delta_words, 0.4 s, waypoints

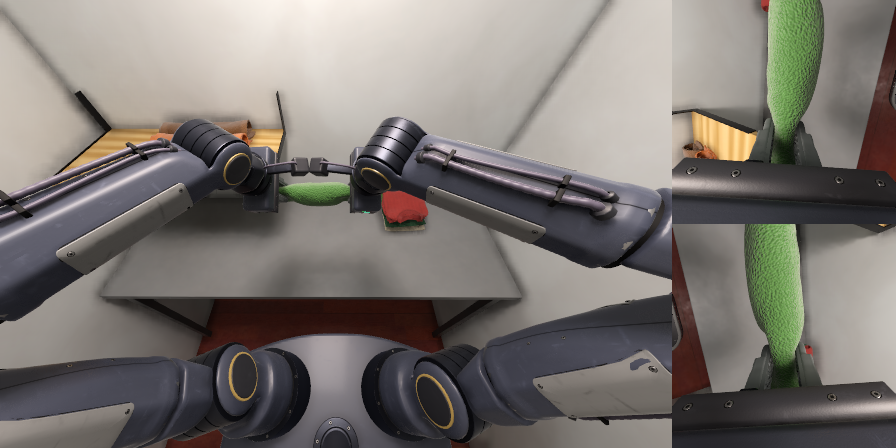R 38 353 364, -14 82 55, 0 -56 83, 24. L -120 352 364, 14 82 55, -1 56 -83, 21. Base. Head 0 52. Camera 1598, 0 79 61, 100 0 0

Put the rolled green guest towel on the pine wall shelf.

R right 2 tipaway 0 close 6 L right 1 tipaway 0 close 2 B501529500 E501499
